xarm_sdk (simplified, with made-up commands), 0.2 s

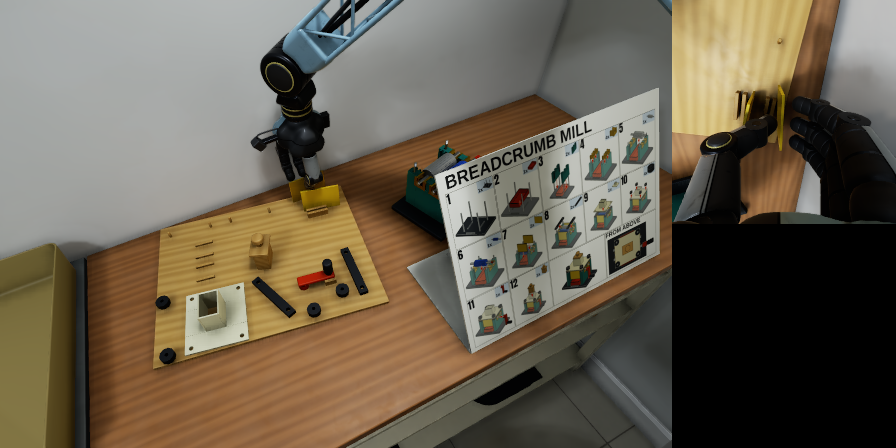R 878 108 75, 13 0 -99, 99 -1 13, 17, tips 0 -21 176, 30 19 178, 0 19 178, -30 19 178. Base. Camera 220 311 653, 62 -25 -74, -45 -89 -8
arm.set_servo_cartesian([877.9, 107.6, 75.5, 172.6, 0.0, 89.1])
arm.set_gripper_position(92)
arm.move_thumb(0.0, -21.2, 175.8)
arm.move_index(30.3, 18.7, 178.0)
arm.move_middle(0.0, 18.6, 178.2)
arm.move_ring(-30.3, 19.1, 177.9)
base.move(0.0, 0.0, 0.0)

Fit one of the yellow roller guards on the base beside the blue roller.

arm.set_servo_cartesian([877.9, 107.5, 75.9, 172.6, 0.0, 89.1])
arm.set_gripper_position(81)
arm.move_thumb(0.0, -19.2, 175.8)
arm.move_index(30.3, 16.7, 178.0)
arm.move_middle(0.0, 16.6, 178.2)
arm.move_ring(-30.3, 18.1, 177.8)
